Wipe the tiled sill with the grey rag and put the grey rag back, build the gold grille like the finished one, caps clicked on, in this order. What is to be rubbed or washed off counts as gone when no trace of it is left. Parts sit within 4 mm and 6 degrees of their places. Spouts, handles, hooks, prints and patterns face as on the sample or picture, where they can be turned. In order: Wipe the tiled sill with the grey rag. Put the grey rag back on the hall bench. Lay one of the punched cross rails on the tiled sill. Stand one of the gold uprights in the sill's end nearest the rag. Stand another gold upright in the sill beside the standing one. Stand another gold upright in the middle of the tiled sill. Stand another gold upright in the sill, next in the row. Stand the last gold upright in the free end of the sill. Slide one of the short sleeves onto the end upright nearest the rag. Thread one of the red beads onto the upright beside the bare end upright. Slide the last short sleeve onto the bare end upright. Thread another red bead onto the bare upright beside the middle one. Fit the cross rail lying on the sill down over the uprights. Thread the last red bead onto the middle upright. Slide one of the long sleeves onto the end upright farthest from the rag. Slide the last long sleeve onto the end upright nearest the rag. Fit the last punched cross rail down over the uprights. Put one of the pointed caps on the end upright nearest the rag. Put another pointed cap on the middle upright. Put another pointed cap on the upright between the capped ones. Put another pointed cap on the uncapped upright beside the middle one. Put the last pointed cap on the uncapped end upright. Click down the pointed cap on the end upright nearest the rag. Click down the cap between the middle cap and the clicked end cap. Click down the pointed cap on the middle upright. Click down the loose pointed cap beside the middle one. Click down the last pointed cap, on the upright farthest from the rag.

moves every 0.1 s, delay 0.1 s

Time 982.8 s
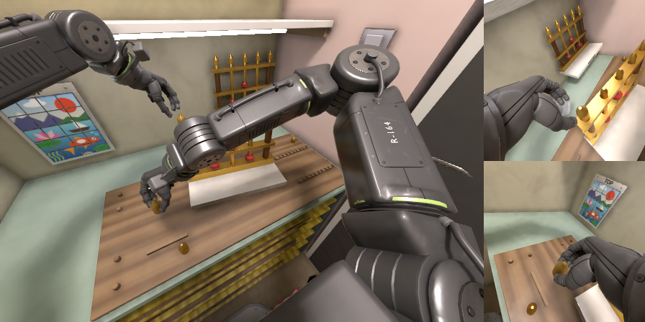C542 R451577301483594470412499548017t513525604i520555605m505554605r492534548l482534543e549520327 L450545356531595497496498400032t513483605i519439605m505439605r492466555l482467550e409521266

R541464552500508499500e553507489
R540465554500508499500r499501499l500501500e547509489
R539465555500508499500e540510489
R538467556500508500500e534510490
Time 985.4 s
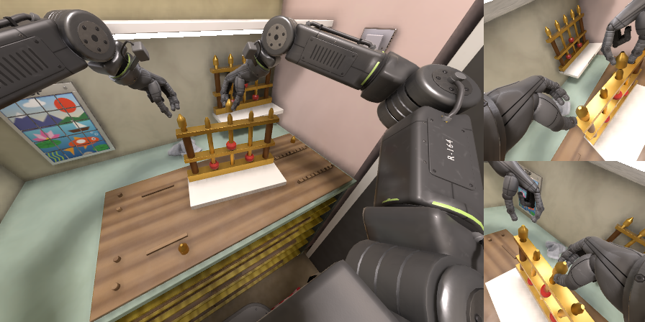C542 R489546365475594477431500573017t513525604i520555605m505554605r491535547l482535543e578526321 L450545356531595497496498400032t513483605i519439605m505439605r492466555l482467550e409521265

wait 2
R500503498
R500507498501500500500
R500511498
R500513498
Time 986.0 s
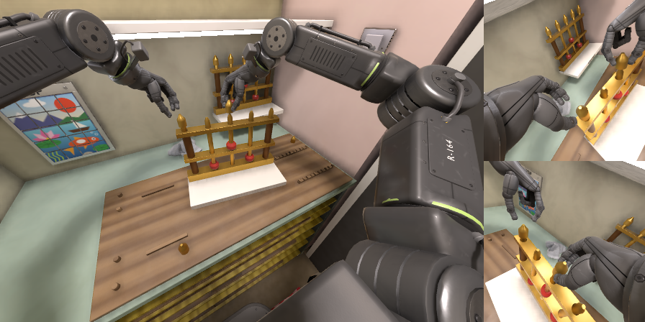C542 R489546365475594477431500573017t513525604i520555605m505554605r491535547l482535543e579526321 L450545356531595497496498400032t513483605i519439605m505439605r492466555l482467550e409521265

R500513498
R500512498
R500508498
hold
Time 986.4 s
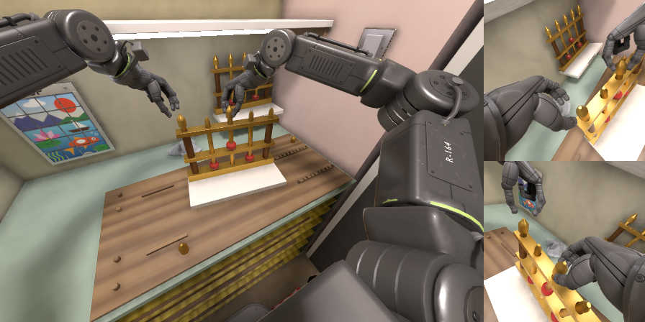C542 R489551365475594478431499573017t513525604i520555605m505554605r491535547l482535543e580528321 L450545356531595497496498400032t513483605i519439605m505439605r492466555l482467550e409521265

hold
hold
hold
Rt500506499i499496499m500498499 L496497494t500501500i500499501m500498501
Rt501500500i500499500m500499500 L492495488500500499500
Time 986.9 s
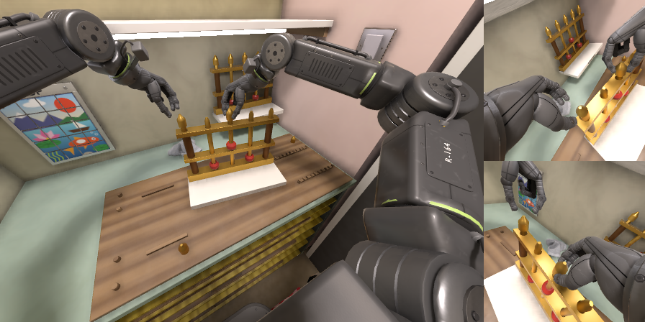C542 R489552365475594478431499573017t513525604i520555605m505554605r491535547l482535543e580528321 L450545356531595497496498400032t513483605i519439605m505439605r492466555l482467550e409521265

Rt500499500i500501500m500501500 L486501475499500499500i500499500
Rt500499500i500502500m500502500 L482510462499501498500e466502471
Rt500499500i500503500m500503500 L483523450499501498500e457505461
R500498499t500498500i500503500m500503500 L486532442499501498500e456509456
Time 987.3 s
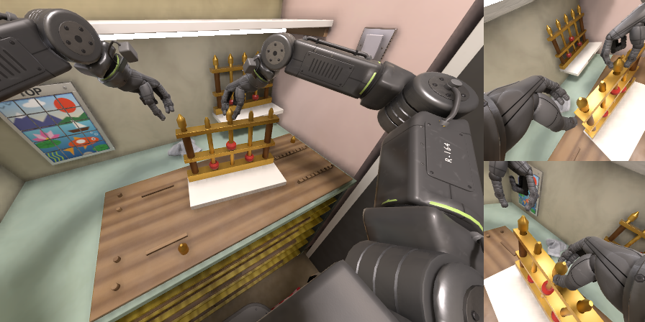C542 R489552365475594477431499573021t513522605i520556605m505555605r491535547l482535543e580528321 L446545350532595496496498400034t513484605i519438605m505437606r492466555l482467550e403521260

R502494501t500495500i500504500m500505500r500499503l500500501 L493540439499501498500e459512455
R506489504l500498505 L499544439499501498500
R512479510501500499500r500499506l500499503 L504546440
R519472517501499499500t500498500i500502500m500502500e495491500 L508548441499500498500
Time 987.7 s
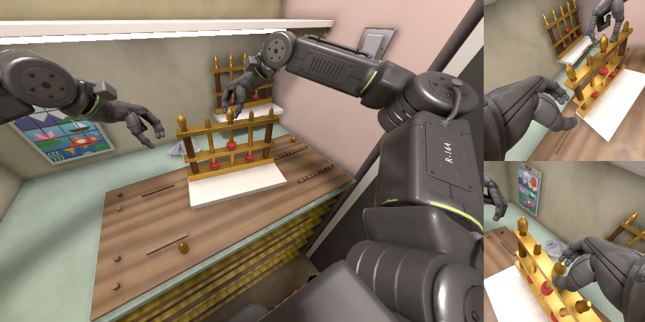C542 R490551366475594478431499573029t513519605i520561605m505560605r491534549l482534545e580528321 L444557333534594496496498400034t513484605i519437605m505437606r492466555l482467550e389524246

R528475528502497498500t500498500r500500503l501500501e494493501 L511549442
R536485538503495497500r500500502e492498504 L514550443
R540501544505494496500l500500501e492504506 L518551445
R541516546505493496500r500500502l500500501e491510509 L520552448500501500500
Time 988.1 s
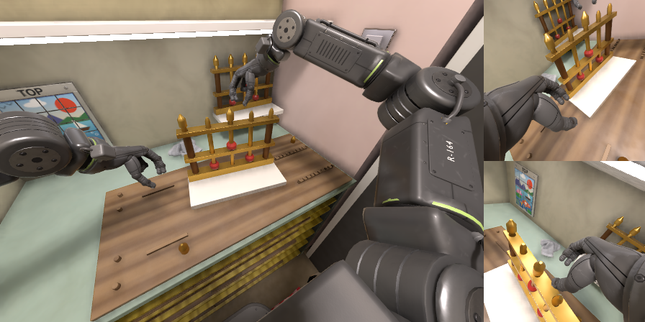C542 R498544374477595478430499571033t513516604i520563605m505562605r491534554l482533547e579526322 L446572315535594496496498400034t513484605i519437605m505437606r492466555l482467550e382529235

R540528546506493495500r500500501l500500501e491513509 L521553451501500500500
R538537544506493495500l500500501e491515509 L521552455
R536544540506494495500l500500501 L520548462501500500500
R534549537506494495500 L517541471501500500500
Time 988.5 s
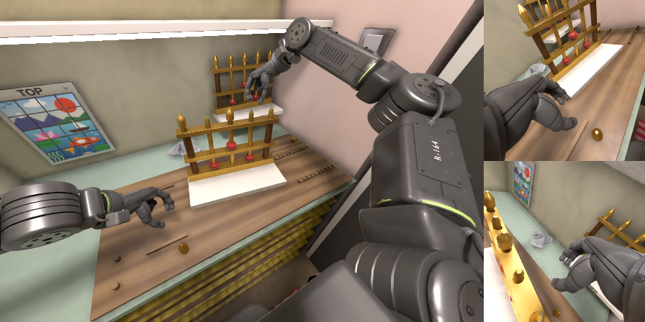C542 R510550389483597482424499565034t513516604i520563605m505562605r491534555l482533548e576530324 L453589299535594497496498400034t513484605i519437605m505437606r492466555l482467550e378535230

R531553533506494495500l501500501 L512531481
R528557529507494494500 L508522488501500500500
R525561523507495494500 L504513493
R521563517508495494500
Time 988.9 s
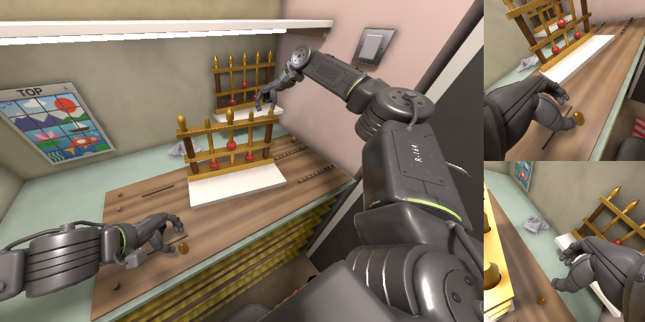C542 R521567401489599487420499560034t513516604i520563605m505562605r491534555l482533549e574537327 L457601292535594498496499400034t513484605i519437605m505437606r492466555l482467550e377543231

R516564509507496494500e504524501
R511563502507496494500e508522498
R506557495506497495500e511518496
R502548491506498496500
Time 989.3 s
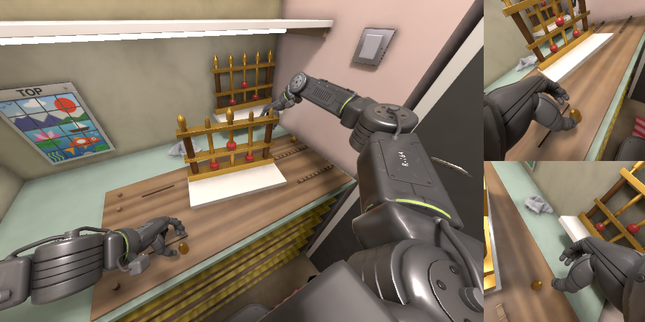C542 R527588406496600494417500555034t513516604i520563605m505562605r491534555l482533550e575545328 L458602291535594499496500400034t513484605i519437605m505437606r492466555l482467550e377545232

R500535491505498497500
R499523493
R499512495
hold
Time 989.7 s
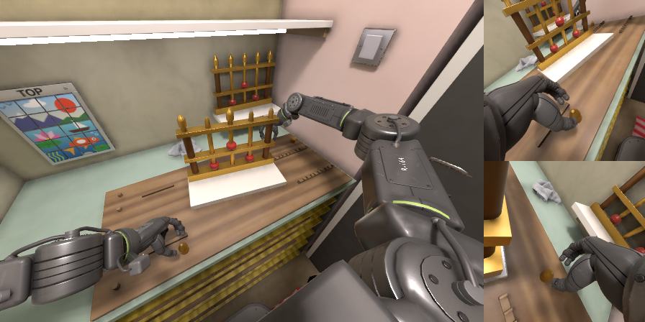C542 R527601404500600500415500553034t513516604i520563605m505562605r491534555l482533550e578549326 L458602292535594499496500400034t513484605i519437605m505437606r492466555l482467550e377545232

hold
hold
hold
L501506499
L502512499
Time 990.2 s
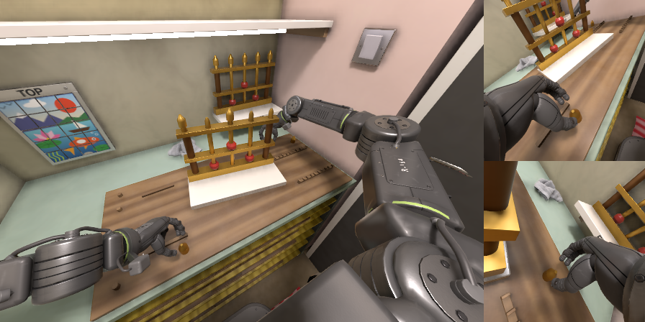C542 R527603404500600500415500553034t513516604i520563605m505562605r491534555l482533550e579549326 L458602292535594499496500400034t513484605i519437605m505437606r492466555l482467550e377545232

L503520499
L503524499501500501500
L503523499
L502519499
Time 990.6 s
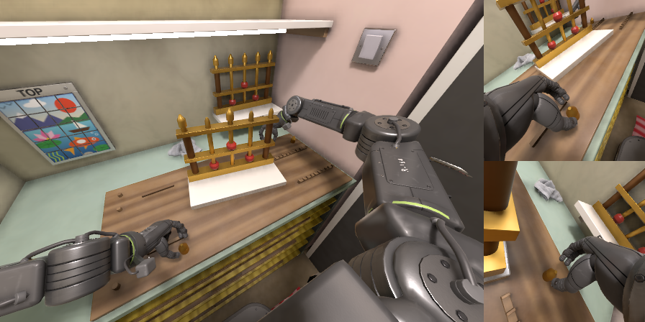C542 R527603404500600500415500553034t513516604i520563605m505562605r491534555l482533550e579549326 L458608292534594499496500400034t513484605i519437605m505437606r492466555l482467550e378549233

Le501505504
hold
hold
Lt500496500i500503500m500503500
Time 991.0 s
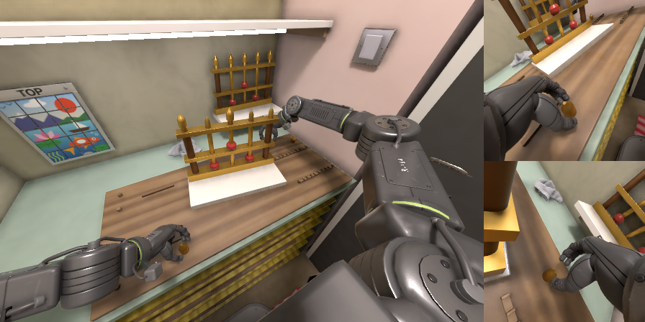C542 R527603404500600500415500553034t513516604i520563605m505562605r491534555l482533550e579549326 L459612292534594499496500400034t513484605i519437605m505437606r492466555l482467550e378552235

L500500498t500494500i500508500m500509500
Lt500494500m500506500
Lt500495500i500505500m500506500
L500500499t500495500i500504500m500504500
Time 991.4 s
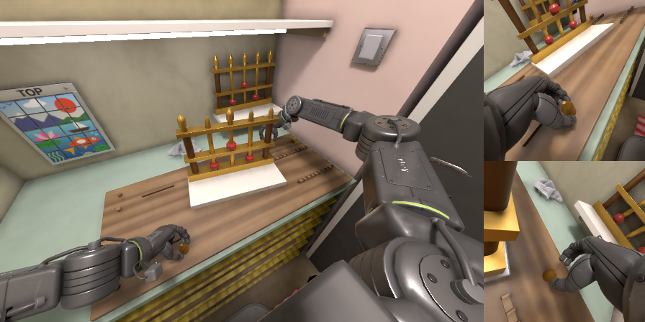C542 R527603404500600500415500553034t513516604i520563605m505562605r491534555l482533550e579549326 L459613292534594499496500400023t513479605i520444605m505444606r492466555l482467550e378552235

Lt500499499i500501499m500501499
Lt500494498i500503499m500502498r500500499
Lt501489497i500505499m500504498r500500497l500500498
L500498499t501488497i499506499m500505498
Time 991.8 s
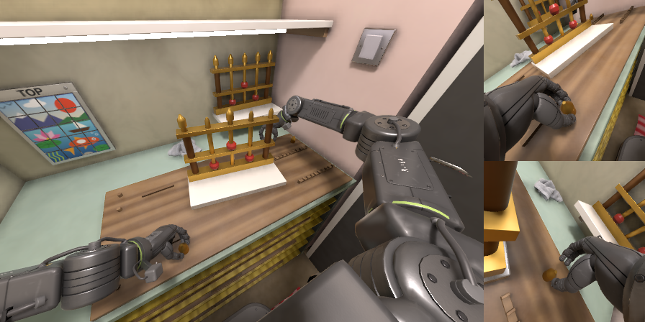C542 R527603404500600500415500553034t513516604i520563605m505562605r491534555l482533550e579549326 L459613292534594499496500400020t513478604i520445605m505445605r492466555l482467550e378552235

L500493499m500506498l501500498
L501485500t501489497i499507498r500500498l501499498
L503472504r500500498
L507460510r500500498l500500498
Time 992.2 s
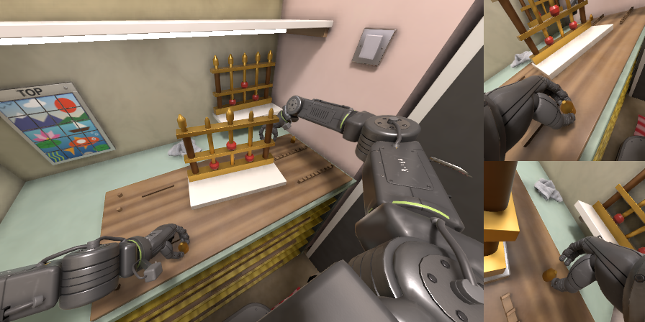C542 R527603404500600500415500553034t513516604i520563605m505562605r491534555l482533550e579549326 L459611292534594499496500400018t513476604i520446605m505446605r492466552l483466547e378551235

L512450519r500500498l500500498
L516444527e516457522
L518441534r499500498l500500498e521454525
L519441538
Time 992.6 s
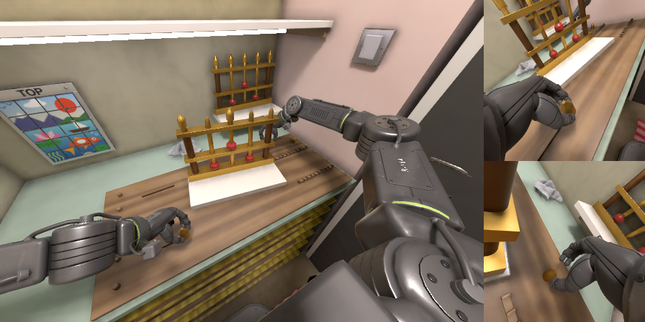C542 R527602404500600500415500553034t513516604i520563605m505562605r491534555l482533550e579549326 L461599296534594499497500400018t513476604i520446605m505446605r492466550l482466545e381541239

L518442541
L517444543r500499499l500499499
L515445545
L514447547
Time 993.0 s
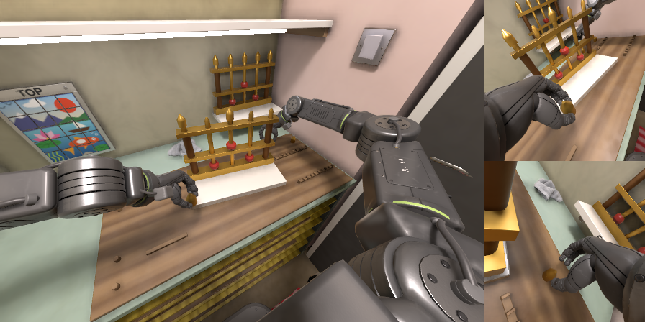C542 R527602404500600500415500553034t513516604i520563605m505562605r491534555l482533550e579549326 L467579310533594499496500400018t513476604i520446605m505446605r491466548l482466543e388528247

L512449550e529481525
L510451552
L508453555
L506456556r500499499
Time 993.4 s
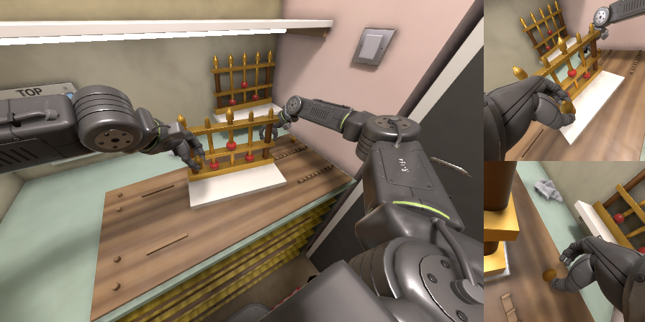C542 R527603403500600500415500553034t513516604i520563605m505562605r491534555l482533550e579549326 L471563327533594498496500400018t513476604i520446605m505446605r492465548l482465543e397521255

L503460558
L501466558
L499474553
L497483546
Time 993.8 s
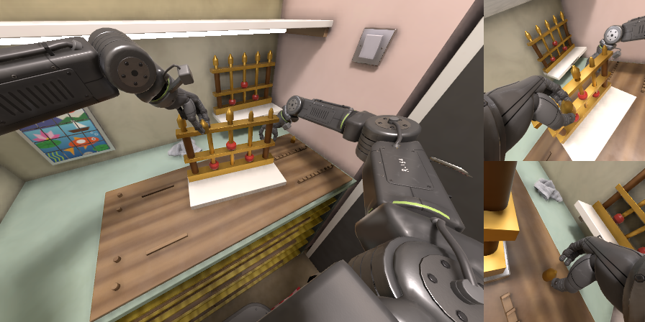C542 R527603403500600500415500553034t513516604i520563605m505562605r491534555l482533550e579549326 L473549345534594498496499400018t513476604i520446605m505446605r492465547l482465543e409520265

L496494533
L496501522
L496503511
L497502505
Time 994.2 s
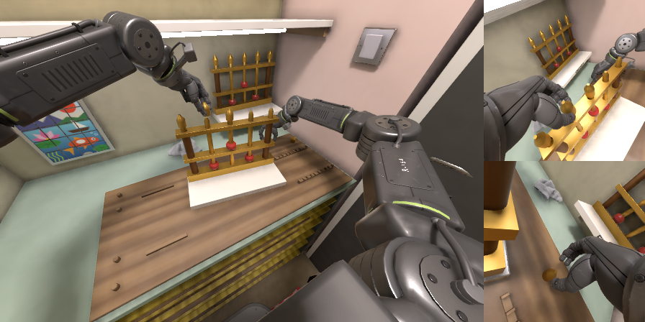C542 R527603403500600500415500553034t513516604i520563605m505562605r491534555l482533550e579549325 L472545358534594498496500400018t513476604i520446605m505446605r492465547l482465543e418522272

hold
hold
hold
L499504497501500501500e500498499
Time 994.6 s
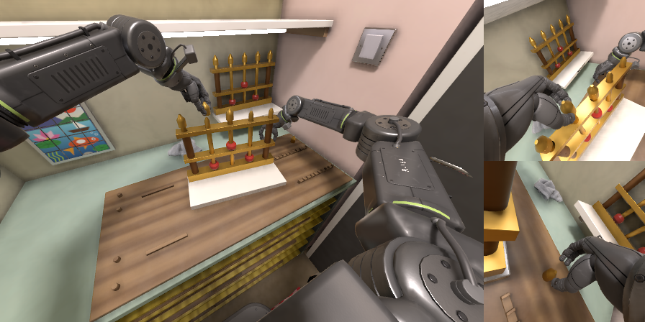C542 R527602403500600500415500553034t513516604i520563605m505562605r491534555l482533550e579549326 L472546360534594499496500400018t513476604i520446605m505446605r492465547l482465543e419523272

L499508496502500502500t502489497i498507498m500505499r500499500
L499512496
L499513497
L499514498
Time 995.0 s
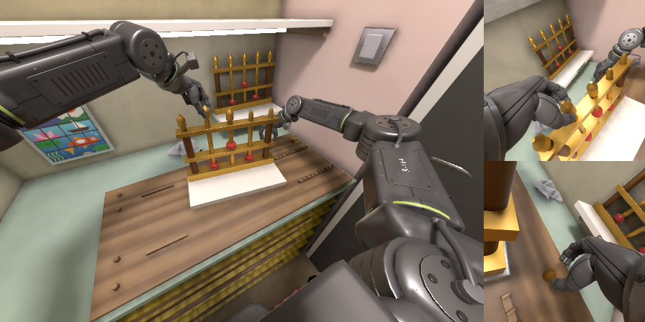C542 R527602403500600500415500553034t513516604i520563605m505562605r491534555l482533550e579549326 L472548359532595500496502400018t513476604i519446605m505446605r492464547l482465543e418522272

L499512498
L500508498
hold
L500501498
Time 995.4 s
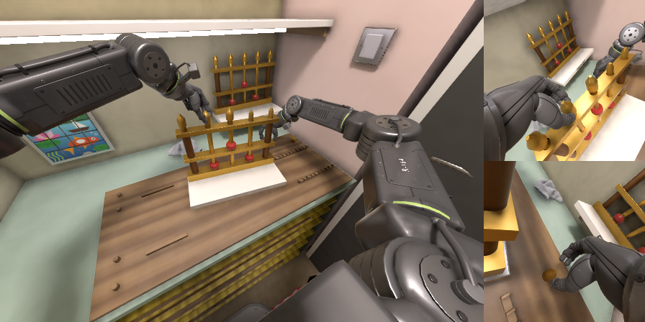C542 R527602403500600500415500553034t513516604i520563605m505562605r491534555l482533550e579549326 L472552359532595501496502400018t513476604i519446605m505446605r492464547l482465543e417524272

hold
hold
R499505499 Lt501494499i500504499m500502499
R499511499 Lt499500500i500501500m500501500
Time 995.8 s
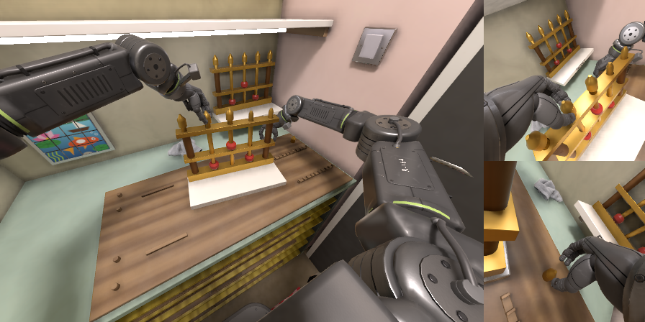C542 R527602403500600500415500553034t513516604i520563605m505562605r491534555l482533550e579549326 L472552359532595501496502400018t513476604i519446605m505446605r492464547l482465543e417524272

R499519499 Lt500501500i500499500m500499500
R500523499 Lt500501500i499498500m500498500
R500522498 Lt500502500i500497500m500497500
R500517499t500503500i500498500m501498500 L499499498t500502500i500497500m500497500
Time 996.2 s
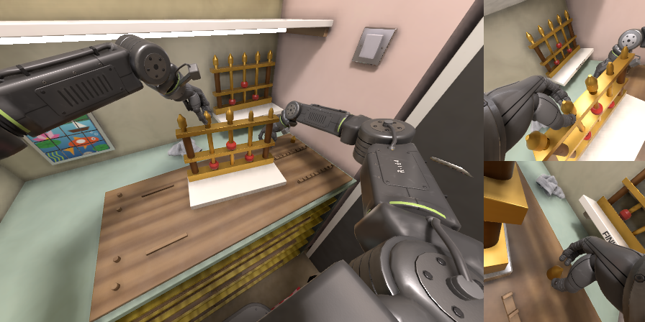C542 R527608403500600500415500553034t513516604i520563605m505562605r491534555l482533550e578551326 L472552359532595501496502400022t513478604i519444606m505445605r492464547l482465543e417524272

R500510498t500509500i500492500m501492500 L497496498t500505500i500495500m500494500r500502502l500501503
Rt500502500i500498500m500499500 L494491498t500503500r500502503
R499501498t500506499i500498500m500498500r500500499 L490485498t500502500r500501505l500501505
Rt500503500i500497500m500497500r501500500 L488481498t500501500r500501503
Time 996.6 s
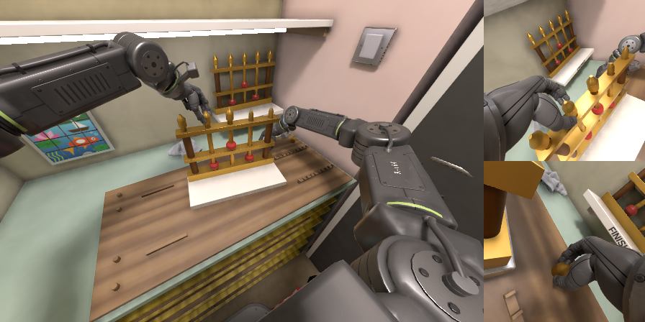C542 R527612403500600500415500553025t513521605i520558605m505558605r491534555l482533550e578554326 L471551359532595500496502400031t513482604i519439606m505439605r492466549l482466545e416524272

Rt500504500r501500500 L488482498
Rt500503500i500495500m500496500r500500501 L491486498r500500502l500500501
Rt500502500i500499500m499500500r499500500 L494491499r500500502l500500501
R500498499t500506498i499498499m500498499r499500499l500500499
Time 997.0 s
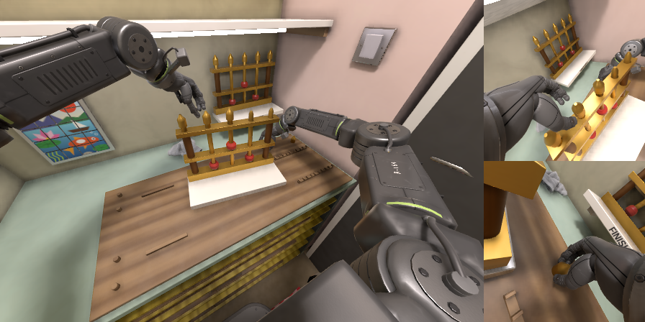C542 R527612403500600500415500553019t513523605i520556605m506555605r492534555l482533550e578554326 L468546359532595501496502400032t513483604i519439606m505438605r492466552l482466548e416523271

R500492499t501511496i499496498m500496498r500500497l500500498 Lr500500502l501501501
R500484499e498491501 L499499498l501501501e502501503
R502469503t501510497i499494499m500495498r500500497l501500498 Le501499501
R504455508499500500500l501500498
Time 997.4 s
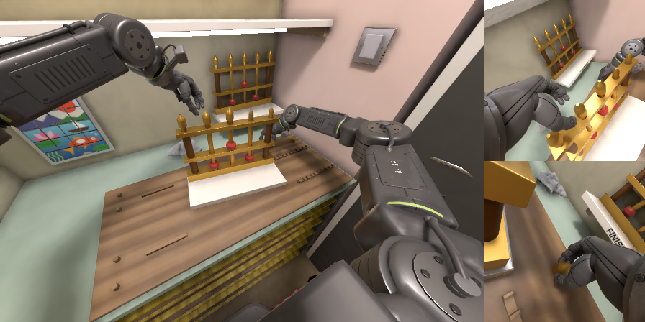C542 R527610404500600500415500553017t513526603i520556605m505555605r492533553l482533548e578553326 L467545359532595500496502400032t513483604i519439606m505438605r492466555l482467550e416522271

R504441510498501501500r500500498
R502432508r500500498l500500498
R498428501498501501500
R493426492r500500498l500500498
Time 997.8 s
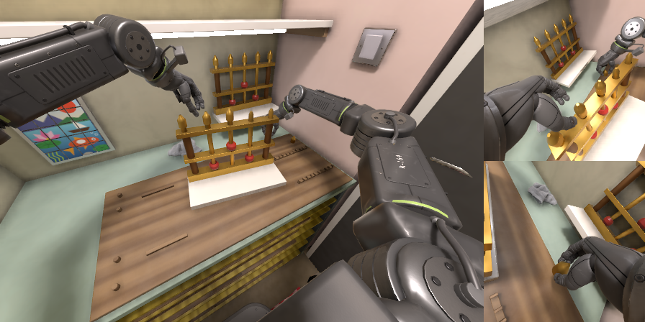C542 R528592407499600499416500554017t513525604i520555605m505555605r492533550l482533545e576547327 L467546359532595501496502400032t513483604i519439606m505438605r492466555l482467550e416522270

R487428482499500501500e501471494
R483430474
R479434467r500501499l500501499
R477438461
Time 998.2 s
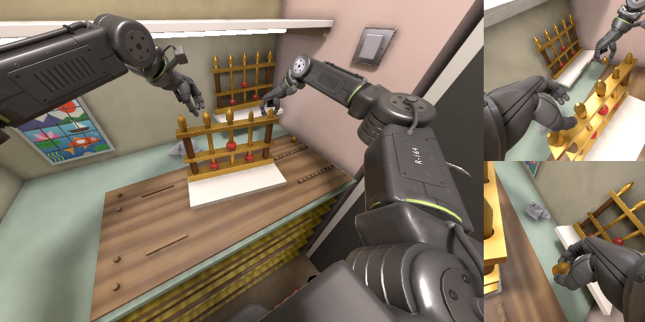C542 R524569402498600498416499554017t513525604i520555605m505555605r492533549l482533544e576538326 L467546359532595501496502400032t513483604i519439606m505438605r492466555l482467550e416522270

R474442456
R472447453
R470453449500500499500t500510498r500501499l500501499e505479490
R469461448501499499500e505481490
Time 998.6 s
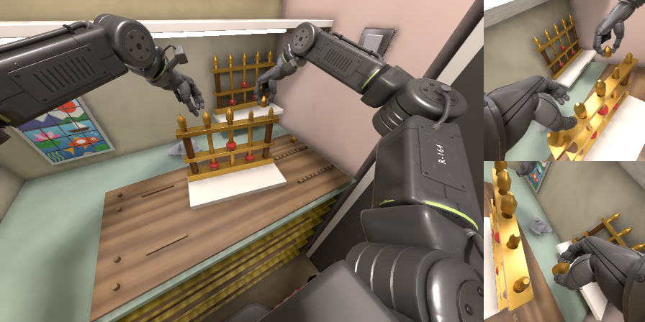C542 R517553391498600498416499554017t513525604i520555605m505555605r492534548l482534543e579531322 L467546359532595500496502400032t513483604i519439606m505438605r492466555l482467550e416522271

R471475451501499498500
R474489457501499499500
R481501468501499499500t501510497r499501500
R488507479
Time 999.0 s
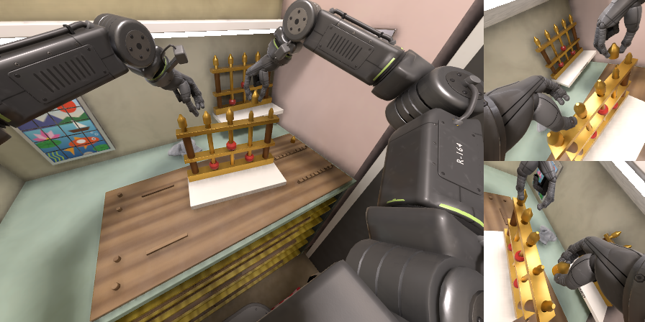C542 R508544374500600500415500553017t512525604i520555605m505555605r492535547l482535542e582526319 L467545359532595501496502400032t513483604i519439606m505438605r492466555l482467550e416522271

R494507488
R497504493500500500500
R498501496
hold
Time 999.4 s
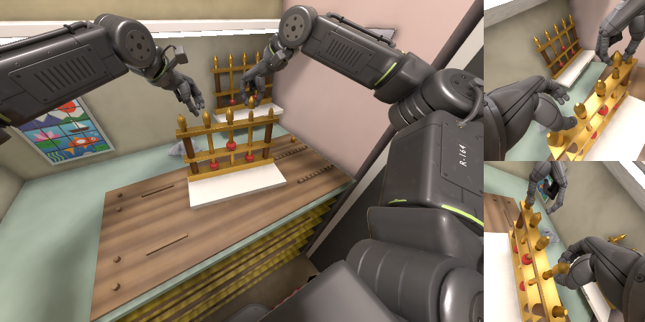C542 R506546371500600500415500553017t512525604i520555605m505555605r491536547l482535542e583527318 L467546359532595500496502400032t513483604i519439606m505438605r492466555l482467550e416522271

hold
hold
R500503499499500501500
R500507498
R500512498
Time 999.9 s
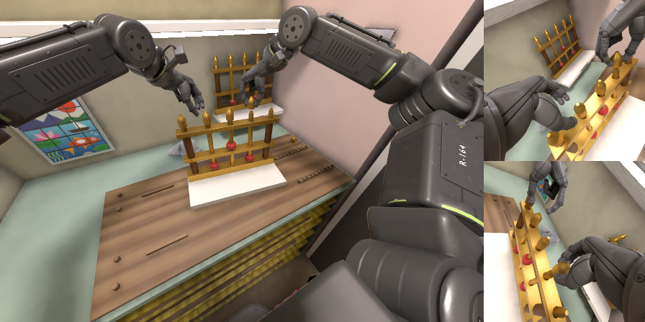C542 R505546370500600500415500553017t512525604i520555605m505555605r491536547l482535542e583527319 L467546359532595501496502400032t513483604i519439606m505438605r492466555l482467550e416522271

R500514498500500501500
R500514499
R500513499
hold
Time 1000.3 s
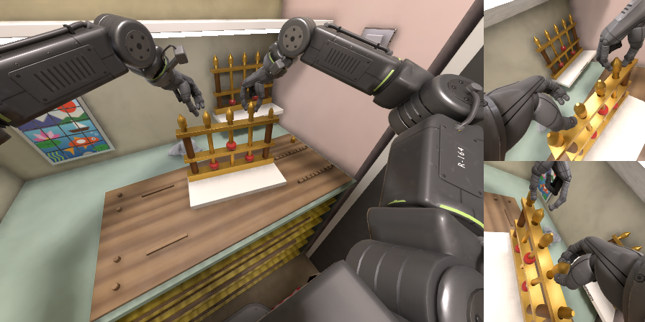C542 R506550370499600499415499553017t512525604i520555605m505555605r491536547l482535542e584529319 L467546359532595501496502400032t513483604i519439606m505438605r492466555l482467550e416522271

R499504498
hold
hold
hold
